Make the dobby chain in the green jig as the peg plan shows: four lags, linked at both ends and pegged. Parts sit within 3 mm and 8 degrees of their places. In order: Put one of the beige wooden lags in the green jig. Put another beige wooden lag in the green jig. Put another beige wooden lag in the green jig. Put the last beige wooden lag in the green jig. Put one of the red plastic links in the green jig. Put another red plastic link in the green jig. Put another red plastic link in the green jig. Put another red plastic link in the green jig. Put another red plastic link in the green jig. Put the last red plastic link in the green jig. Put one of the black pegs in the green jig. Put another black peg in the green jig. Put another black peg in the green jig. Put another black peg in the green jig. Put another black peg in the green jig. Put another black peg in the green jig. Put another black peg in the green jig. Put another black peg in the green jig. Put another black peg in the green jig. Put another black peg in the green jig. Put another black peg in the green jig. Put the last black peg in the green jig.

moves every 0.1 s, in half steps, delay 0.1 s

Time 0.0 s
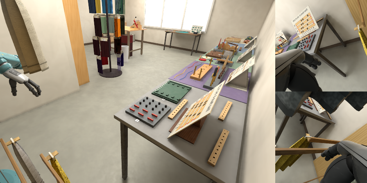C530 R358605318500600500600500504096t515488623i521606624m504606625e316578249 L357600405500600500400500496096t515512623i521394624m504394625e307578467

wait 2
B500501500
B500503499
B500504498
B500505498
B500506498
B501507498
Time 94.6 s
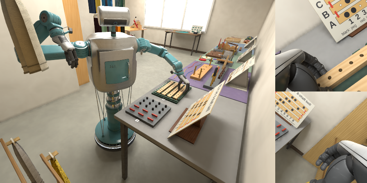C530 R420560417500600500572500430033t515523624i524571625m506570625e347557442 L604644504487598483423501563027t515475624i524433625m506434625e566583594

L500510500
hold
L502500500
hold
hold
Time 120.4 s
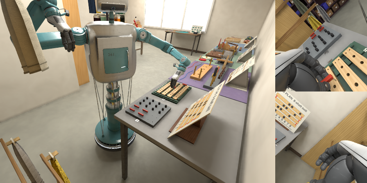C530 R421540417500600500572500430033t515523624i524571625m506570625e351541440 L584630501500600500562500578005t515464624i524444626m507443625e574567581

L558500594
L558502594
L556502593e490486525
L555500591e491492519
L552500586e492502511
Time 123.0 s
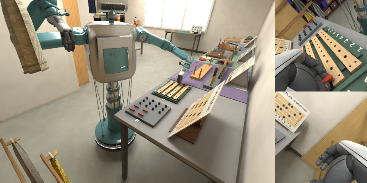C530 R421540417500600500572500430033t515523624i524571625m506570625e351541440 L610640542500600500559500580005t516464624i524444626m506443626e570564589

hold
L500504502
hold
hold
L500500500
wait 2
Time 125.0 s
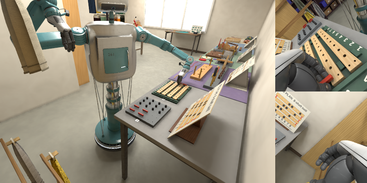C530 R421540417500600500572500430033t515523624i524571625m506570625e351541440 L609641542500600500559500580011t515467624i524441626m506440626e570565588

hold
hold
L500498500
L498480500
L498460498t500501501i500499500m500499500
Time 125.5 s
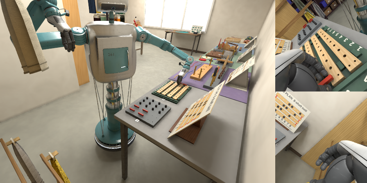C530 R421540417500600500572500430033t515523624i524571625m506570625e351541440 L609640542500600500559500580019t515470624i524436626m506436626e570564589

L486464485
L473482469t500501500
L457496448
L444500429e502496500
L434500417e507492493
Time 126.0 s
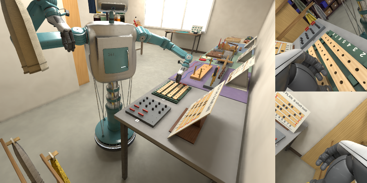C530 R421540417500600500572500430033t515523624i524571625m506570625e351541440 L602635533500600500559500580021t515472624i524435626m506435626e570560592

L430500412500502500500
L429500410
L429500410
L430502412
L430502412
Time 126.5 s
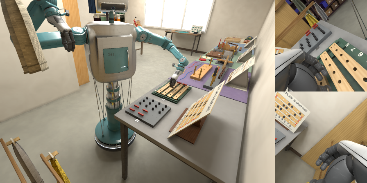C530 R421540417500600500572500430033t515523624i524571625m506570625e351541440 L584635510500600501560499580022t515472624i524435626m506435626e573560587

L429500410
L429500410498502500500
L429500410
L428500412
L430500412
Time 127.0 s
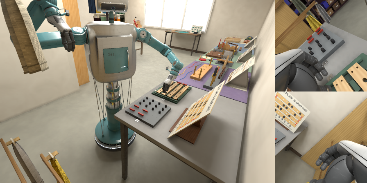C530 R421540417500600500572500430033t515523624i524571625m506570625e351541440 L562636484500600501561499579022t515472624i524435626m506435626e571578571

L430502412
L428502412
L428500412
L430500412500502500500
L430500412
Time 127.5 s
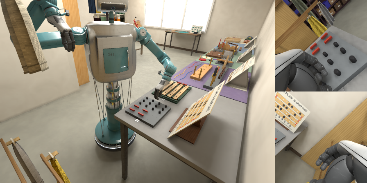C530 R421540417500600500572500430033t515523624i524571625m506570625e351541440 L545636463500600501561500579022t515472624i524435626m506435626e566588554

L428500412
L428500412498500500500
L433502419
L440500426
L455500445
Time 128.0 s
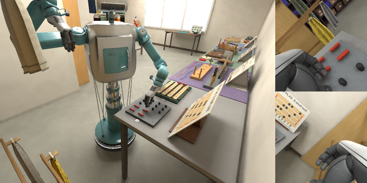C530 R421540417500600500572500430033t515523624i524571625m506570625e351541440 L527636440500600501562499579022t515472624i524435626m506435626e556594529

L472500464
L487500483
hold
hold
hold
L500514500
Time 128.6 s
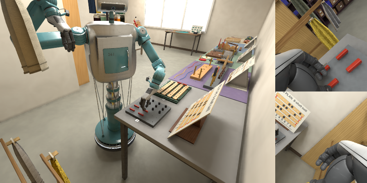C530 R421540417500600500572500430033t515523624i524571625m506570625e351541440 L521636434500600500562500579022t515472624i524435626m506435626e550594521

L502528500
L500534500498502500500
L500530500
L500518500
hold
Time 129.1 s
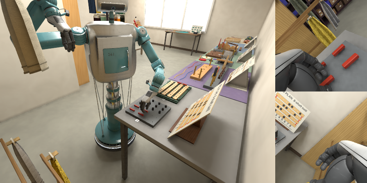C530 R421540417500600500572500430033t515523624i524571625m506570625e351541440 L521642434500600499562500578022t515472624i524435626m506435626e549595521

hold
Lt500497500i500504500m500504500
Lt500495500i500506500m500506500
Lt500495500i500506500
Lt500496500i500506500m500506500
Lt500496500i500506500m500506500
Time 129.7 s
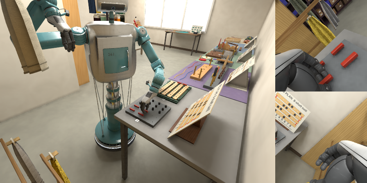C530 R421540417500600500572500430033t515523624i524571625m506570625e351541440 L521643434500600499562500578011t515467624i524441626m506441626e549595522

Lt500496500i500506500m500506500
Lt500499500i499502499m500502499
Lt500495498i499503498m500503497
Lt501491497i498505498m500505497
Lt501488496i499507498m500507497
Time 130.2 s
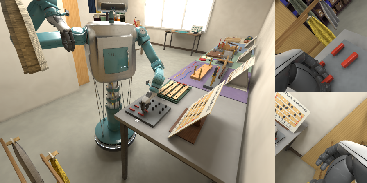C530 R421540417500600500572500430033t515523624i524571625m506570625e351541440 L521643434500600499562500578007t515466625i524443626m506443626e549595521

L502496500
L502478500
L502454502i498507497
L503442507
L508442512
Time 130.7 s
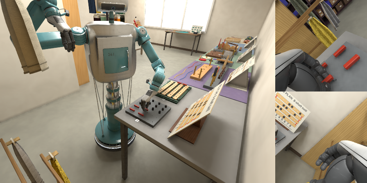C530 R421540417500600500572500430033t515523624i524571625m506570625e351541440 L522638434500600499562500578005t515465624i524444626m507444626e550594521

L521464530
L535486553
L551500576
L559500590
L564502595
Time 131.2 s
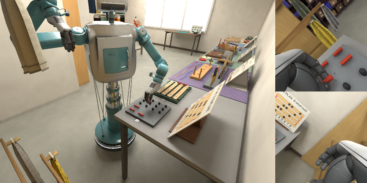C530 R421540417500600500572500430033t515523624i524571625m506570625e351541440 L529630445500600499562501578005t515465624i524445625m507444626e558593532

L564502597
L564502597
L564500597
L564500595
L564502595
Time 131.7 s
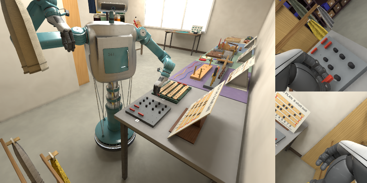C530 R421540417500600500572500430033t515523624i524571625m506570625e351541440 L548630473500600499562501578005t515465624i524445625m507444626e570582564

L566502595
L564502597
L562500594
L561500590e512406557
L550500574i499505498m499506497e512410535
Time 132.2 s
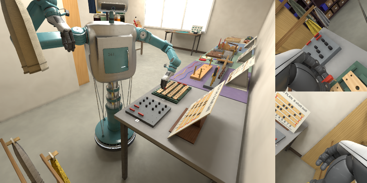C530 R421540417500600500572500430033t515523624i524571625m506570625e351541440 L565630498500600499562501578005t515465624i524445625m507444626e574560585

L537502555e509430518
L529502544e499464516
L527502543e480508533
L536500557
L553500579
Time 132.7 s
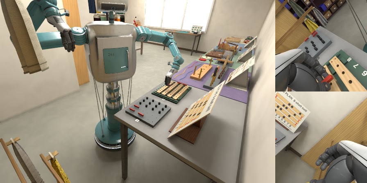C530 R421540417500600500572500430033t515523624i524571625m506570625e351541440 L574631511500600499562501578005t515465624i524444625m506444626e574552590

L562500594
L564502599e463522536
L564502597e475508524
L563502592e483506515
L556502583e493502507
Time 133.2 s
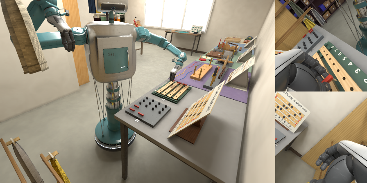C530 R421540417500600500572500430033t515523624i524571625m506570625e351541440 L590631535500600499562501578005t515465624i524444625m506444626e563560601

L543502567e500498502
L529510542
L515524521
L505526507
hold
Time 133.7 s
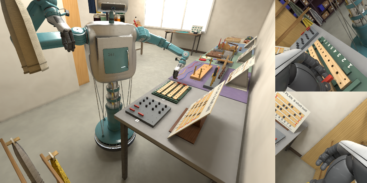C530 R421540417500600500572500430033t515523624i524571625m506570625e351541440 L600634550500600499562500578005t515465624i524444625m506444626e562561601

hold
hold
L500502498500498500500
L498504498500498498500
L498508498
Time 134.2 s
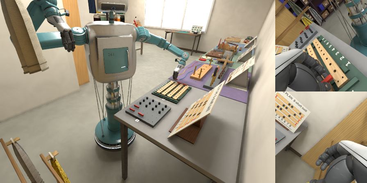C530 R421540417500600500572500430033t515523624i524571625m506570625e351541440 L600635550500600500562500579005t515465624i524444625m506444626e563561601

L498510498
L500512500
L500512500
L500512500
L500512500
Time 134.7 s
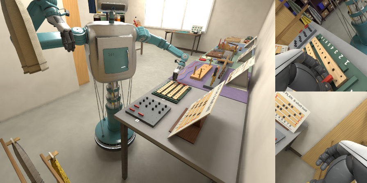C530 R421540417500600500572500430033t515523624i524571625m506570625e351541440 L600638549501600500562499579005t515465624i524444625m506444626e563563600

L500510500
L500510500
L500512500
L500512500
L500512500
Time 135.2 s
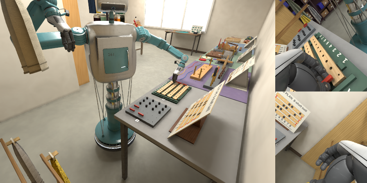C530 R421540417500600500572500430033t515523624i524571625m506570625e351541440 L600641549501600500562499579005t515465624i524444625m506444626e563564599

hold
L500500500
hold
hold
hold
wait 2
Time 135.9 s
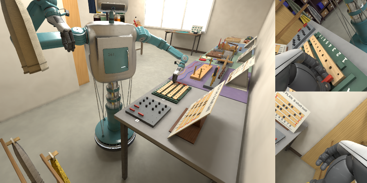C530 R421540417500600500572500430033t515523624i524571625m506570625e351541440 L600641549501600500562499579005t515465624i524444625m506444625e563564599

Li499504499m499505498
Lt501495499i500502500m500502499
Lt500501500i500500499m501500500
Li500499500m500499500
Lt500502500i500498500m500498500
Lt500502500i500498500m500498500
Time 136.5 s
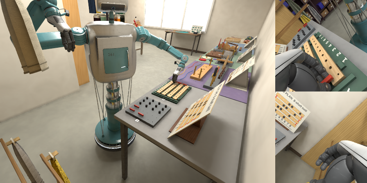C530 R421540417500600500572500430033t515523624i524571625m506570625e351541440 L600641549501600500562499579009t515467624i524442626m507443626e563564599

Lt500504500i500496500m500496500
Lt500504500i500494500m500494500
Lt500502500
Lt500501500
hold
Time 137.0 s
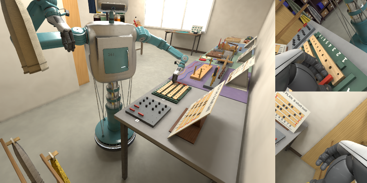C530 R421540417500600500572500430033t515523624i524571625m506570625e351541440 L600641549501600500562499579019t515470624i524437626m507437626e563564599

L500482500
L498456498
L488458486t500501500i499499500m500498500
L477478468
L463494445i500499500
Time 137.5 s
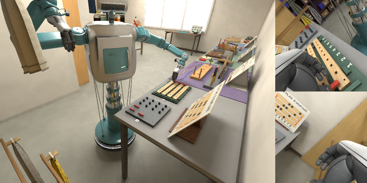C530 R420540417500600500572500430033t515523624i524571625m506570625e351541440 L598635547501600500562499579020t515471624i524436626m507435626e562562601

L451500424e509494494
L441500412
L437500408
L438502406
L436502403500500502500e540478458
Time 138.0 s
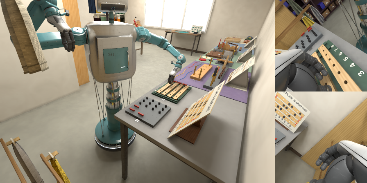C530 R421540417500600500572500430033t515523624i524571625m506570625e351541440 L582635523501600500562499579022t515471624i524435626m507434626e566560597

L437502408e544478447
L444500417e528504454
L444502417e505552460
L439502410e492582454
L438500406
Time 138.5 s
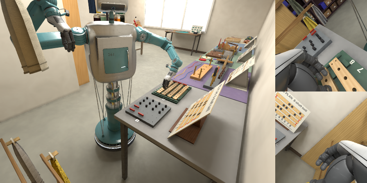C530 R421540417500600500572500430033t515523624i524571625m506570625e351541440 L568635503501600501562499579022t515471624i524435626m507434626e572562587

L438500404
L436502403
L436502405
L437500408
L437500408
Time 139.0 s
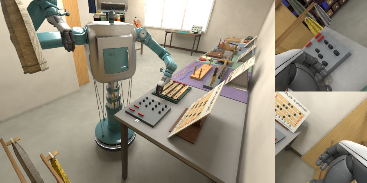C530 R421540417500600500572500430033t515523624i524571625m506570625e351541440 L549636475500600501562499579022t515471624i524435626m507434626e567586563

L437500408
L435502407
L435502407
L438500406
L438500406
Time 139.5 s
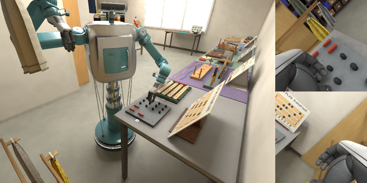C530 R421540417500600500572500430033t515523624i524571625m506570625e351541440 L532636450500600501562499579022t515471624i524435626m507434626e558594537

L435502407
L439502412
L444500417
L453500431
L468500454
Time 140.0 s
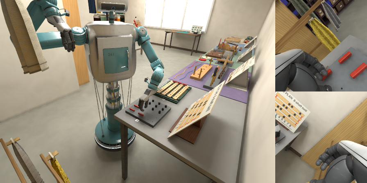C530 R421540417500600500572500430033t515523624i524571625m506570625e351541440 L516636427500600501562499579022t515471624i524435626m507434626e545593514

L484500475
L494500491e501496492
hold
L502500500500500502500
hold
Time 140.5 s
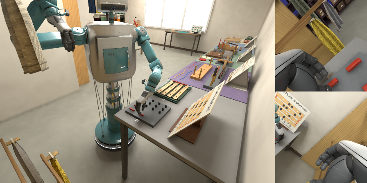C530 R421540417500600500572500430033t515523624i524571625m506570625e351541440 L514636424500600500562500579022t515471624i524435626m507434626e544592511

hold
L500514500
L500528500
L498532500
L500530502
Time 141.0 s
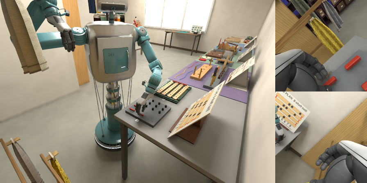C530 R421540417500600500572500430033t515523624i524571625m506570625e351541440 L514641424500600500562500579022t515471624i524435626m507434626e543593511

L500518500
L500506500
hold
Lt500497500i500504500m500504500
Lt500495500i500506500m500506500
Li500506500m500506500
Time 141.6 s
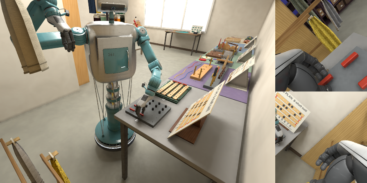C530 R421540417500600500572500430033t515523624i524571625m506570625e351541440 L514643424500600500562500579018t515470624i524437626m507436626e542593511

Lt500496500i500506499m500506499
Lt500496500i500506499m500506499
Lt500496500i500505500m500506500
Lt500500499i499500500m500501500
Lt500495498i499502499m499502498
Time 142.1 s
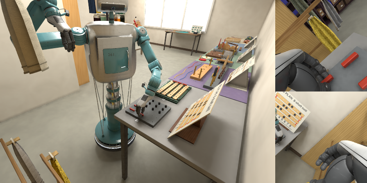C530 R421540417500600500572500430033t515523624i524571625m506570625e351541440 L514643424500600500562500579007t515466625i525443626m507443626e542593511

Lt501491497i498504498m499504497
Lt501488497i499505498m499505497
L500496500t501490497i499505498
L500478500t501490497i499506498m500506498
L502456500
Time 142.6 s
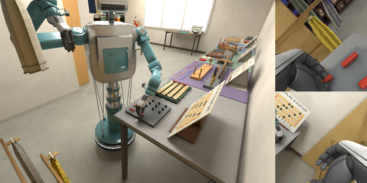C530 R421540417500600500572500430033t515523624i524571625m506570625e351541440 L514642424500600500562500579006t515464624i524443625m506443625e543593511

L504442503
L510442510
L526464525
L544486540
L563498556500500500500
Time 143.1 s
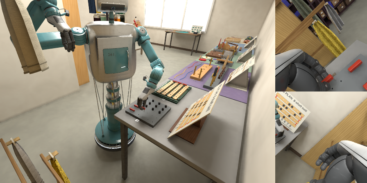C530 R420540417500600500572500430033t515523624i524571625m506570625e351541440 L518630427500600500562500579005t515464624i524443625m507443626e549591515

L577502569
L582502576
L582500576
L584500576
L584502576
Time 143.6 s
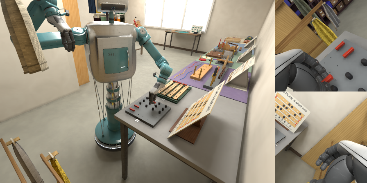C530 R421540417500600500572500430033t515523624i524571625m506570625e351541440 L539630446500600499562500579005t515464624i524443625m507443626e562590536

L584502576
L584500574
L584500574
L582502574
L580502573
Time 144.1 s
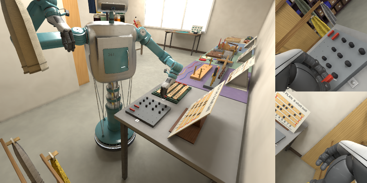C530 R421540417500600500572500430033t515523624i524571625m506570625e351541440 L561630466500600500562500579005t515464624i524443625m507443626e570583555

L577502571
L563502558
L548504541
L526516523
L510526510
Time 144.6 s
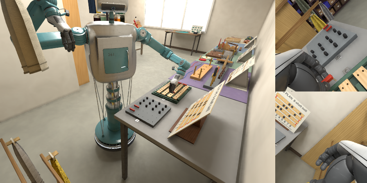C530 R421540417500600500572500430033t515523624i524571625m506570625e351541440 L578631481500600500562500579005t515464624i524443625m507443626e573578565

L502522502
hold
hold
hold
hold
L498504498
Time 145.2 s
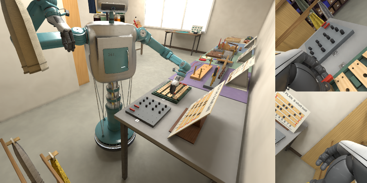C530 R421540417500600500572500430033t515523624i524571625m506570625e351541440 L579635482500600500562500579005t515464624i524443625m507443626e572579565

L498508498
L498510498
L500510500
L500512500
L500512500
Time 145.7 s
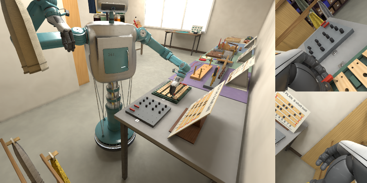C530 R421540417500600500572500430033t515523624i524571625m506570625e351541440 L578637481500600500562500579005t515464624i524443625m507443626e571580564

L500512500
L500512500
L500512500
L500512500
L500512500
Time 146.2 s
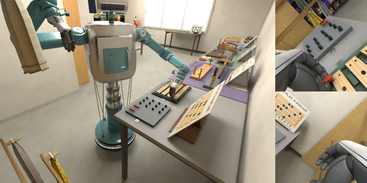C530 R421540417500600500572500430033t515523624i524571625m506570625e351541440 L578640481500600500562500579005t515464624i524443625m507443626e571581563

L500510500
L500506500t500491497i499505498m499506497
hold
hold
L500500500
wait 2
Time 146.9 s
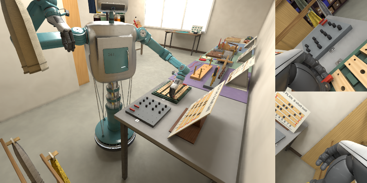C530 R421540417500600500572500430033t515523624i524571625m506570625e351541440 L578641481500600500562500579005t515464624i524444625m506444625e570582563

hold
L500500500
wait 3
Lt500493498i500503499m500504498
Lt500498500i500501500m500501500
Lt500501500i500499500m500499500
Lt500501500i500499500m500499500
Lt500502500i500498500m500498500
Lt500502500i500497500m500497500
Lt500505500i500495500m500494500
Lt500503500i500495500
Lm500496500
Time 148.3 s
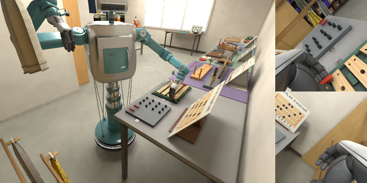C530 R421540417500600500572500430033t515523624i524571625m506570625e351541440 L578641481500600500562500579016t515469624i524439625m506438625e570582563

Li500498500
L500494500
L498474500
L494458497t501501500i500499500m500499500
L476466488
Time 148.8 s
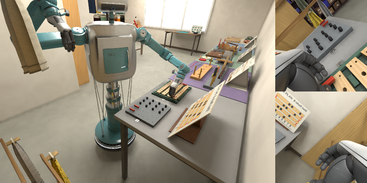C530 R421540417500600500572500430033t515523624i524571625m506570625e351541440 L578638481500600500562500579019t515470624i524436625m506436625e571581564

L456486476i500499500
L429498463t500501500
L412502456
L401502450
L400502448
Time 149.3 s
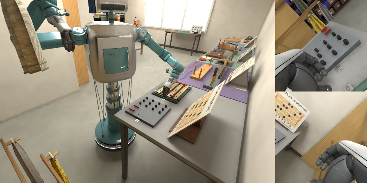C530 R421540417500600500572500430033t515523624i524571625m506570625e351541440 L558635471500600500562500579022t515472624i524435625m506435625e569585559

L400502448
L399502449
L397502449
L398500447
L398500447
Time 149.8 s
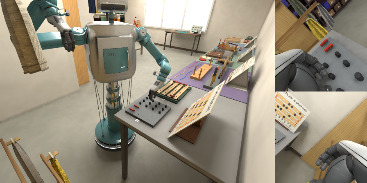C530 R421540417500600500572500430033t515523624i524571625m506570625e351541440 L531636458500600500562500579022t515472624i524435625m506435625e560594544

L401502450
L407502453
L418502459
L442500471
L464500483
